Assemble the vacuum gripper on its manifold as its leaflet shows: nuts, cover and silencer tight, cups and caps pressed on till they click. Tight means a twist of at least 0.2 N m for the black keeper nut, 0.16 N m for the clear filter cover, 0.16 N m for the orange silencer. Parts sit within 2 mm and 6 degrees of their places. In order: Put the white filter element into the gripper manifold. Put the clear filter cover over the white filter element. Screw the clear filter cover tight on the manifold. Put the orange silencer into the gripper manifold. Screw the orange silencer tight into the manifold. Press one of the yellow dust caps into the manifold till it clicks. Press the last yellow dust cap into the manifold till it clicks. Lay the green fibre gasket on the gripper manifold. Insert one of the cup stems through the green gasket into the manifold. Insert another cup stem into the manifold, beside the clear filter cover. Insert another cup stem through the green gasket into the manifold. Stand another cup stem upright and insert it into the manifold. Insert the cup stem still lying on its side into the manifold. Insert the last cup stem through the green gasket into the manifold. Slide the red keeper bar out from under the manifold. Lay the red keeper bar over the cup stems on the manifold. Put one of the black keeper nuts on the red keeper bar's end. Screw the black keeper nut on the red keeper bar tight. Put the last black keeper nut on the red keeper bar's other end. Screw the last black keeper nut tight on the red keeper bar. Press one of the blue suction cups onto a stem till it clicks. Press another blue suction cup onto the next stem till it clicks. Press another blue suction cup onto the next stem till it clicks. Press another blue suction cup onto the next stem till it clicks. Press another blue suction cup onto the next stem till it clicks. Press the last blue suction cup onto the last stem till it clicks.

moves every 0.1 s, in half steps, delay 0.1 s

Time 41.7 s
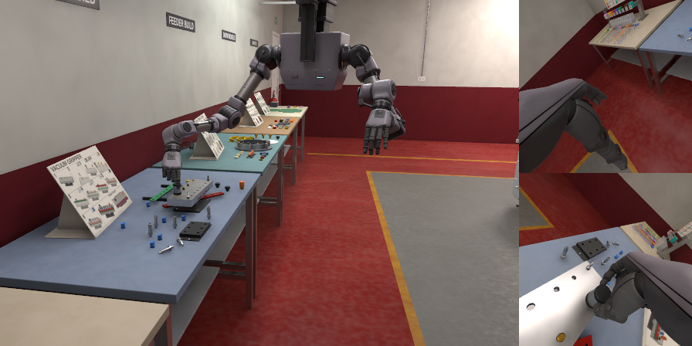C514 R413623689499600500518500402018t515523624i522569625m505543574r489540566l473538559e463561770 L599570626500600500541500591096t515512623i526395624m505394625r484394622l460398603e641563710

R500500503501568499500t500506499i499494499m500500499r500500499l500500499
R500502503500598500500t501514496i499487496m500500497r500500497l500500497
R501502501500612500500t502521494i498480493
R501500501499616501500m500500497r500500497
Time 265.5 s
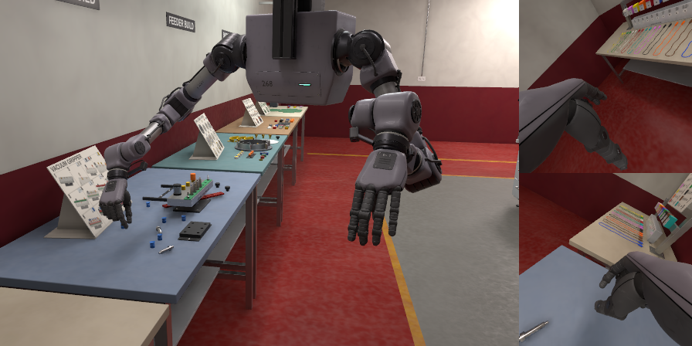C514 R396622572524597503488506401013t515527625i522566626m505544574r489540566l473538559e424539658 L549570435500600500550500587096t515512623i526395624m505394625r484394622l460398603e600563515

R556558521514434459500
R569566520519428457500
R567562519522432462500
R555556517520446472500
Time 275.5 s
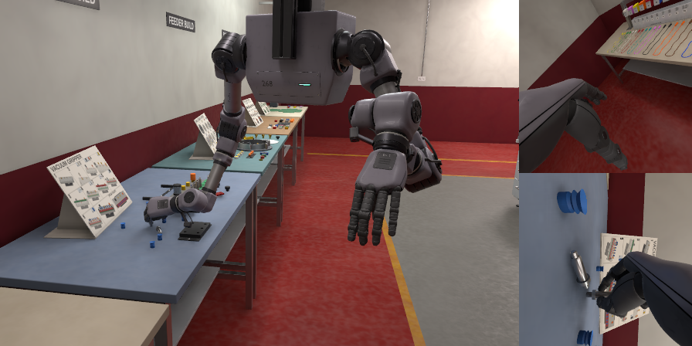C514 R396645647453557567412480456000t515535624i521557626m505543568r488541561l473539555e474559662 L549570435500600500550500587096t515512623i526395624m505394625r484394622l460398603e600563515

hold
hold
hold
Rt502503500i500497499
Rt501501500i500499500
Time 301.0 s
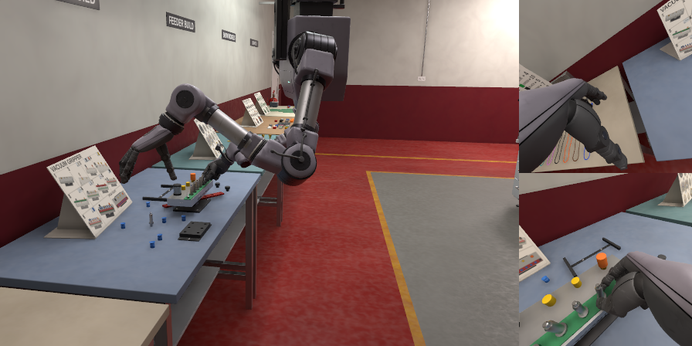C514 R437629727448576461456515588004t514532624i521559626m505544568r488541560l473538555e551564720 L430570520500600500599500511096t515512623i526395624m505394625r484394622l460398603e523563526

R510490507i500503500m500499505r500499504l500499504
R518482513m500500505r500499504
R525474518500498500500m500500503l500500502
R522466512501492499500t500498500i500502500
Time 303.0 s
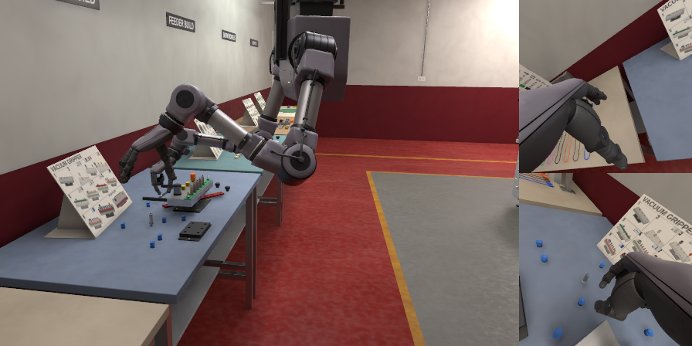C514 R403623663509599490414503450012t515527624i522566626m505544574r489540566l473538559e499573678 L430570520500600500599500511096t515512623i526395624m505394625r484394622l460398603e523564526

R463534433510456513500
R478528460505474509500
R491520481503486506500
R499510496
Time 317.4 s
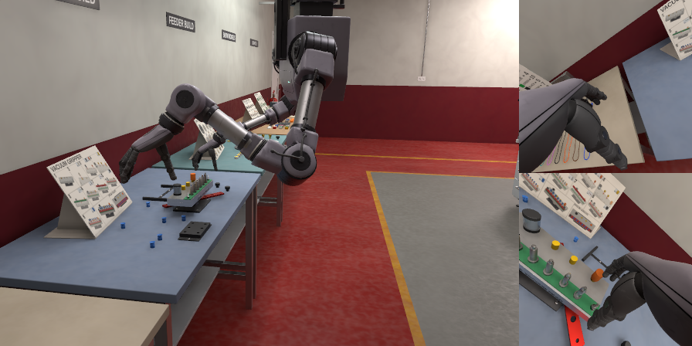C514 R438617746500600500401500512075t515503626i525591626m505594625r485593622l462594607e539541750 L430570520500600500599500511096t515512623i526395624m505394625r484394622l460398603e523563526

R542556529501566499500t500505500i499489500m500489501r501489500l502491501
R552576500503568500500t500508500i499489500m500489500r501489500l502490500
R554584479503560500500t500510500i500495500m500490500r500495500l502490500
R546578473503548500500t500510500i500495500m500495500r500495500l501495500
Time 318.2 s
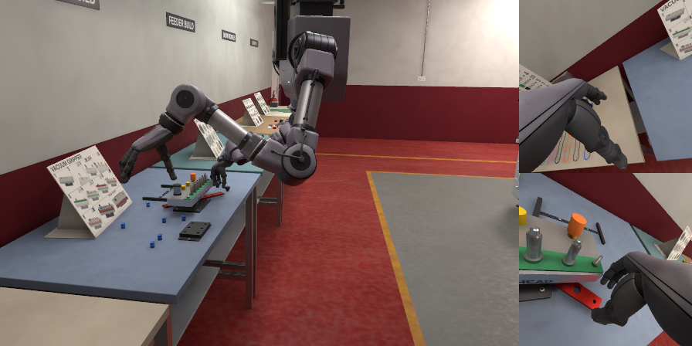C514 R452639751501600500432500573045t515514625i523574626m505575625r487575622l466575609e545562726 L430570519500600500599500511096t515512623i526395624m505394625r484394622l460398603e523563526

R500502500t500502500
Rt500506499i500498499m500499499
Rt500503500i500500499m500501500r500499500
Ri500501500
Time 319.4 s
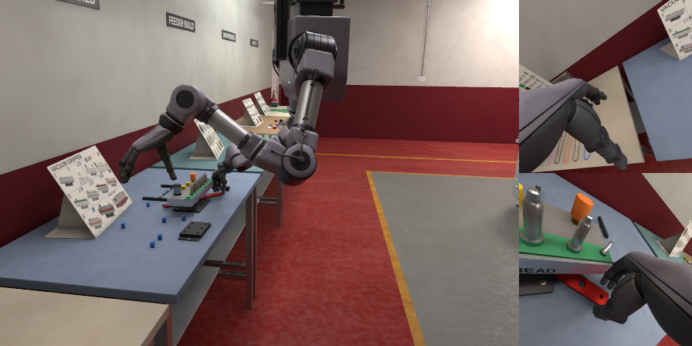C514 R453647750501600500433500575038t515521625i523574625m505574625r487573622l466574609e543565722 L430570520500600500599500511096t515512623i526395624m505394625r484394622l460398603e523563526

R500514500
R500506500
hold
hold
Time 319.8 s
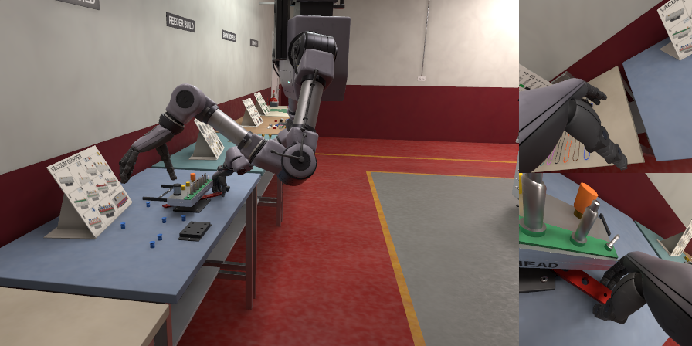C514 R453650750500600500433500575038t515521625i523574625m505574625r487573622l466574609e542566720 L430570520500600500599500511096t515512623i526395624m505394625r484394622l460398603e523563526

Rt500503500i500498500m500498501r500498500l501498500
Rt500507500i499494500m500495501r501494500l501494500
Rt500510500i499491500m500492500r501491500l502491500
Rt500505500i499489500m500490500r501490500l502490500
Rt500500499i500499500m500497500r500495500l501495500
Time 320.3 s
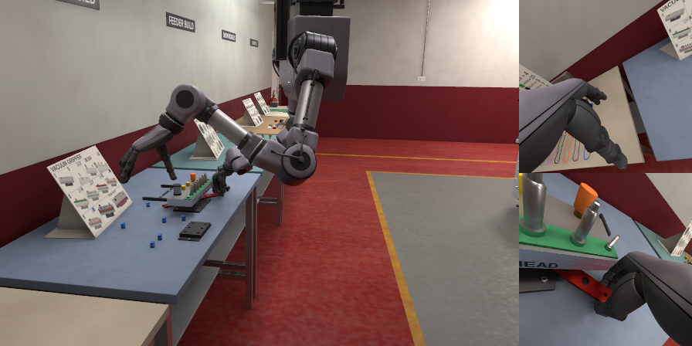C514 R453650750500600500433500575028t515526625i522569626m505569626r487568622l467569609e542566720 L430570520500600500599500511096t515512623i526395624m505394625r484394622l460398603e523563526

Rt501510497i500496498m500499499r500498500
Rt502524493i499492497m500498498
Rt503534488i499485495m500493497
Rt503531489i499484495m500491497
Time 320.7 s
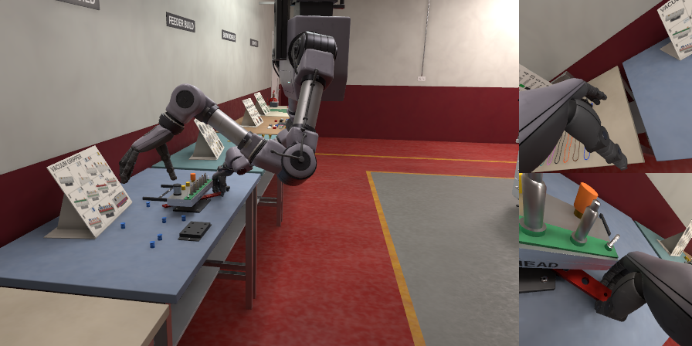C514 R453650750500600500433500575025t515528624i522568625m505568626r488563622l468564609e542566720 L430570520500600500599500511096t515512623i526395624m505394625r484394622l460398603e523563526

Ri499482494m500489496r500499500l500499500
hold
hold
hold
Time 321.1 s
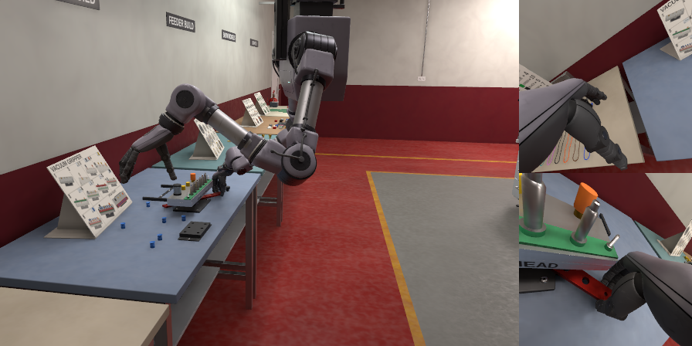C514 R453650751500600500433500575024t514529624i522568625m505569626r488562622l469563609e542566720 L430570520500600500599500511096t515512623i526395624m505394625r484394622l460398603e523563526

R501498501
R507498502
R514500506500502500500
R525500509500506500500
R535500514500510500500
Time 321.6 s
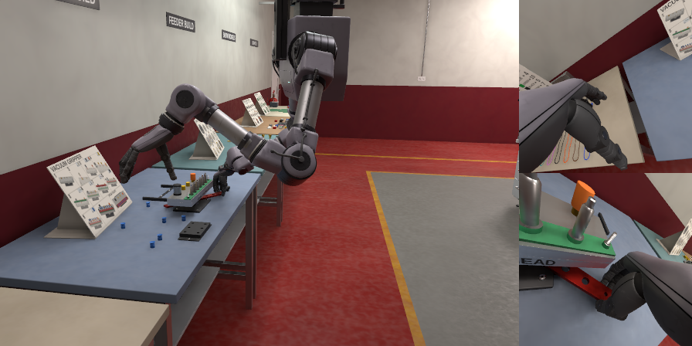C514 R454650751500600500434500575024t514529624i522568625m505569626r488562622l469563609e543566721 L430570520500600500599500511096t515512623i526395624m505394625r484394622l460398603e523563526

R543500517500510500500
R543500519500508500500
R543498522500506500500
R542498524
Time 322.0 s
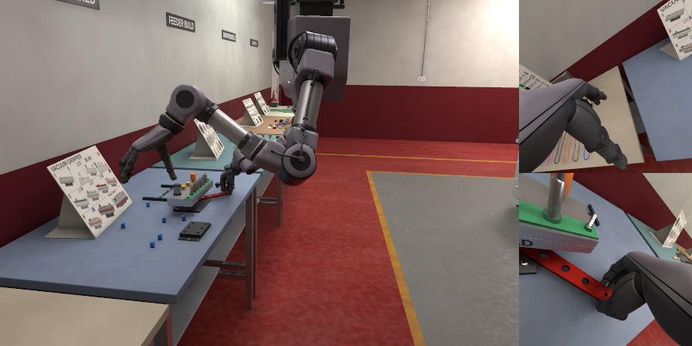C514 R463650755500600500439500580024t514529624i522568625m505569626r488562622l469563609e548563724 L430570520500600500599500511096t515512623i526395624m505394625r484394622l460398603e523563526

R543500528500502500500t506529488
R542500529
R540500531
R539500529
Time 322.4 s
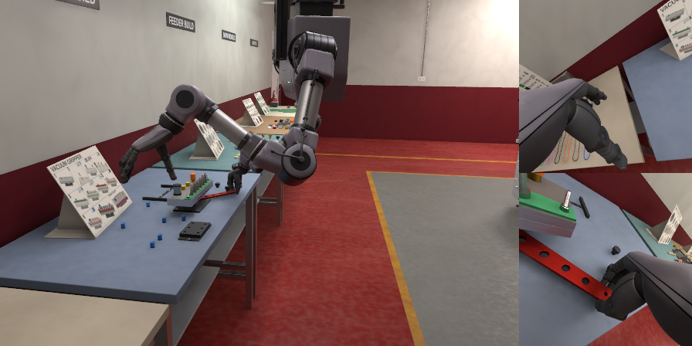C514 R471650760500600500440500580024t515529624i522568625m505569626r488562622l469563609e554558729 L430570520500600500599500511096t515512623i526395624m505394625r484394622l460398603e523563526

R539500529
R540500531
R536502529
R533504526
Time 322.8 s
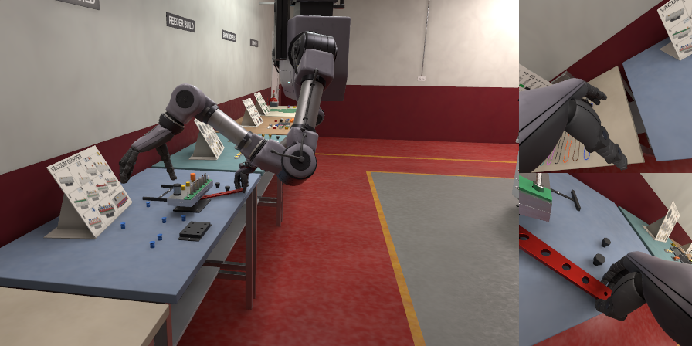C514 R479650765500600500440500580024t516529624i522568625m505569626r488562622l469563609e558552733 L430570520500600500599500511096t515512623i526395624m505394625r484394622l460398603e523563526

R526504519
R517502512
R508502506t503528489i498481494m500489496
hold
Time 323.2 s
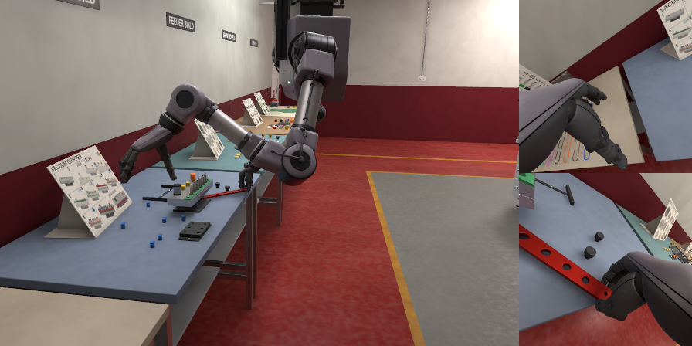C514 R484650770500600500440500580024t516529624i522568625m505569626r488562622l469563609e559549736 L430570520500600500599500511096t515512623i526395624m505394625r484394622l460398603e523563526

hold
hold
R501500499500498500500t502522493i499486496m500492497
R501500499500496500500t501508498i500495499m500497499
R500502500500496500500t500499500i500501500m500501500
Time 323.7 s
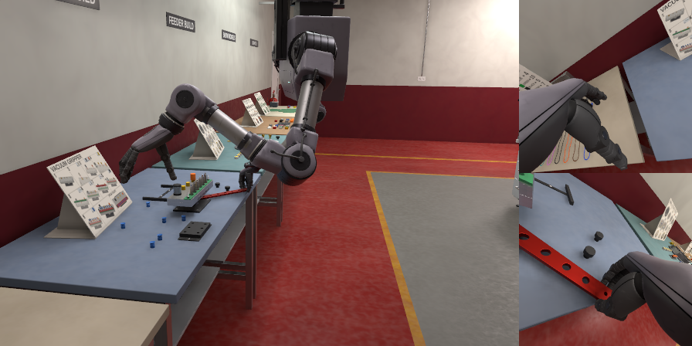C514 R484650770500600500440500580024t515529624i522568625m505569625r488562622l469563609e560549736 L429570520500600500599500511096t515512623i526395624m505394625r484394622l460398603e523563526

R500500500499496499500r500501500l500501500
R500500500499494499500i500501500r500502500l500502500
R499502501500494500500t500500499i500501500m500502500
R499502501500494500500t500498500i500503500m500504500r500504500l499504500
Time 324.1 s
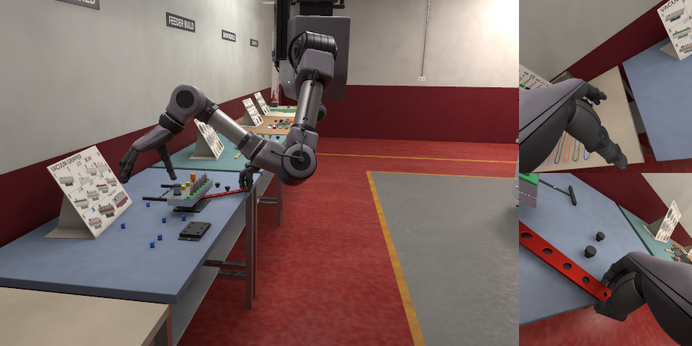C514 R484650770500600500437500578028t516527624i523570625m505569625r488563622l468563609e560549736 L430570520500600500599500511096t515512623i526395624m505394625r484394622l460398603e523563526

R499500499500496500500t500492500i501508500m500508500r499508500l498508500
R497494497t500492500i501509500m500508500r499510500l498510500
R494486494t500497500i500504500m500503500r499506500l499505500
R482474487t500499500m500499500r500503500l499503500
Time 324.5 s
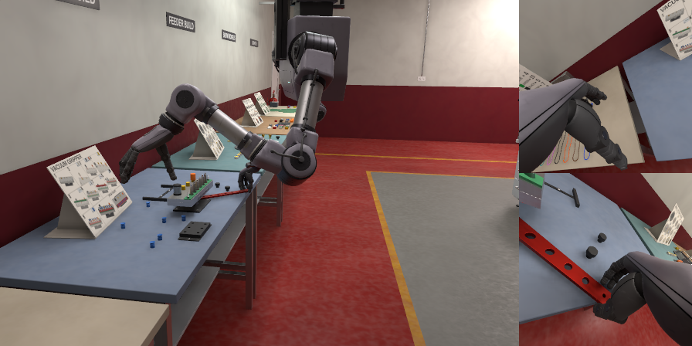C514 R484650770500600500435500576041t515520624i523576625m505576625r487570622l467571609e560548737 L430570520500600500599500511096t515512623i526395624m505394625r484394622l460398603e523563526

R465464475499502501500t500501500i500497500m500497500r500501500
R444460459499504501500i500497500m500497500
R429462449499506501500i500497500
R417470439499506501500
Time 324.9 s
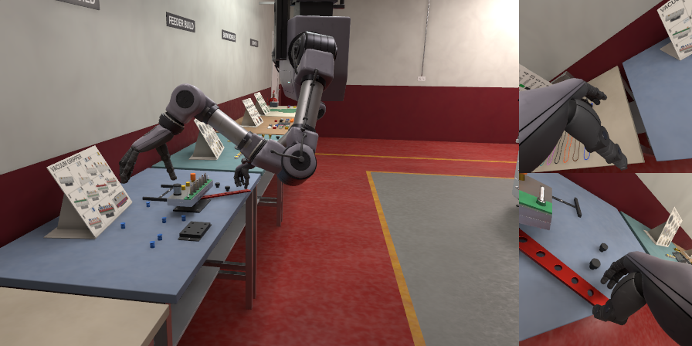C514 R478643765499600500436500577040t515520624i523575625m505575625r487573622l466574609e559547738 L430570520500600500599500511096t515512623i526395624m505394625r484394622l460398603e523563526

R418482437499506501500
R428498444499504501500
R443508458499504501500
R465512475
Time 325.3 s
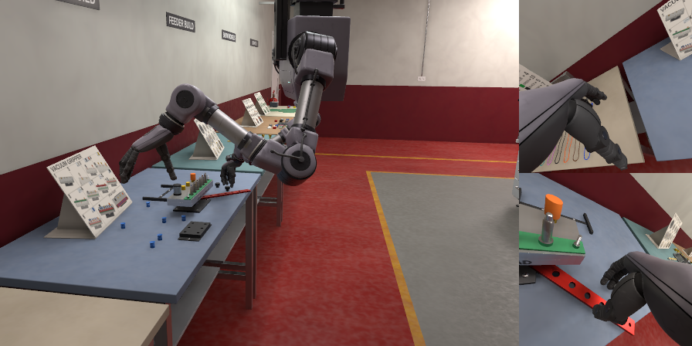C514 R461639753498600498440500580039t515520624i523573625m505574625r487574622l466574609e552557730 L430570520500600500599500511096t515512623i526395624m505394625r484394622l460398603e523564526

R483510488
R496508496
hold
hold
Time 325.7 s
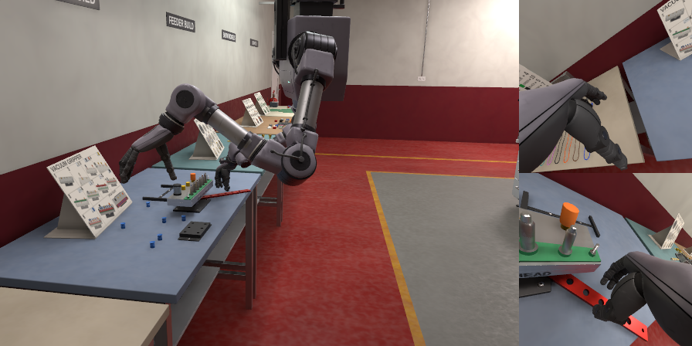C514 R457641749498600498440500580039t515520624i523573625m505574625r487574622l466574609e548562725 L430570520500600500599500511096t515512623i526395624m505394625r484394622l460398603e523563526

hold
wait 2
R500504503
R500510503
R498520504
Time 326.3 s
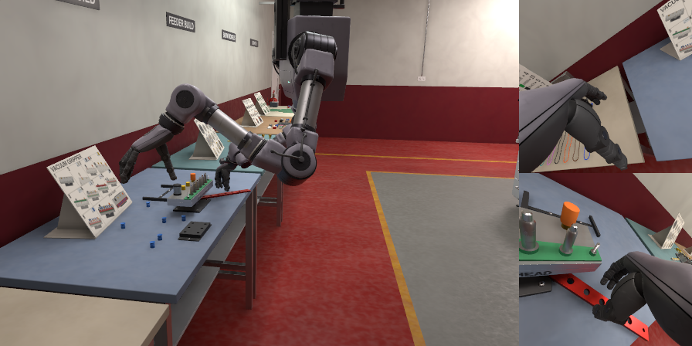C514 R457642749498600498440500580039t515520624i523573625m505574625r487574622l466574609e548562725 L430570520500600500599500511096t515512623i526395624m505394625r484394622l460398603e523563526

R498528504500498500500
R499530501
R501530501
R500524500
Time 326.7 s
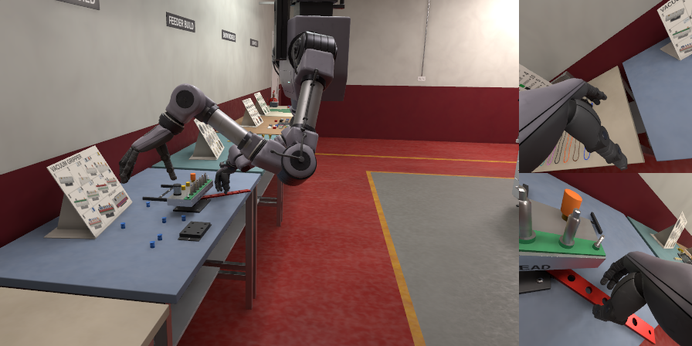C514 R456647750498600498440500580039t515520624i523573625m505574625r487574622l466574609e546564722 L430570520500600500599500511096t515512623i526395624m505394625r484394622l460398603e523563526

R499514501
R500506500
hold
hold
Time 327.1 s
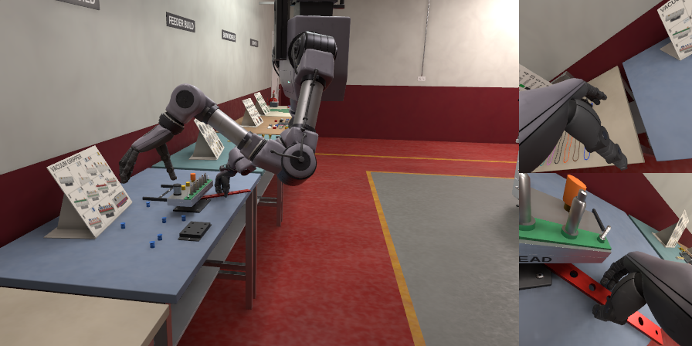C514 R456650750498600498440500580039t515520624i523573625m505573625r487574622l466574609e545566720 L430570520500600500599500511096t515512623i526395624m505394625r484394622l460398603e523563526

Rt500501500i500499500m500498500r500498500l500499500
Rt500505500i500495500m500495500r500495500l501495500
Rt500508500i499492500m500492500r501491500l502492500
Rt499510500i499490500m500490500r501490500l502490500
R500502500t500502500i500499500m500499500r500495500l501495500
Rt501515496i500494498m500499499r500497499
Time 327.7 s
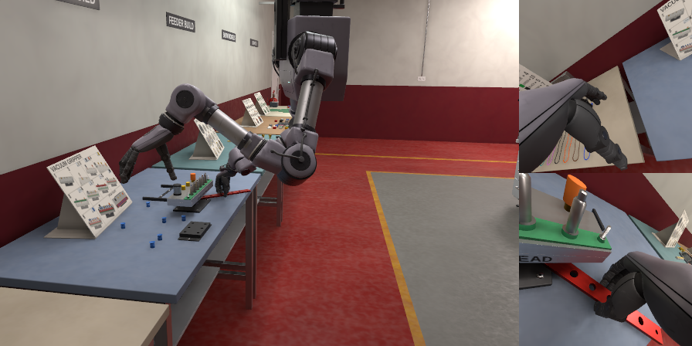C514 R456650750498600498440500580027t515525625i522567626m505567625r488566622l468567609e545566720 L430570520500600500599500511096t515512623i526395624m505394625r484394622l460398603e523563526

Rt503529489i499488495m500497497r500497499
Rt504534486i499484494m500493497r500495498
Rt503531487
Rt503532487i498481494m500490497l500498500
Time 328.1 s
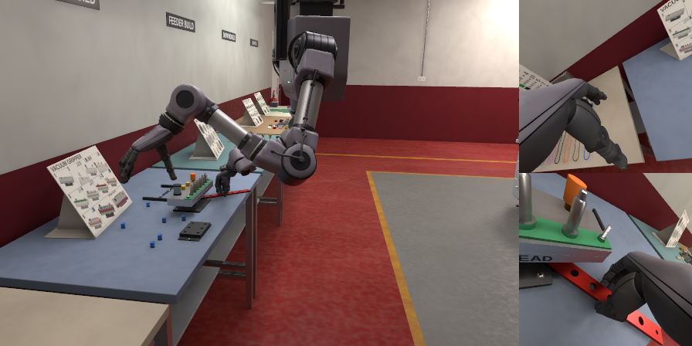C514 R456650750498600498440500580025t515528624i522567625m505567625r488566622l468565609e545566720 L430570520500600500599500511096t515512623i526395624m505394625r484394622l460398603e523563526

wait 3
R500496500
R501494499
R507494502
R514496503
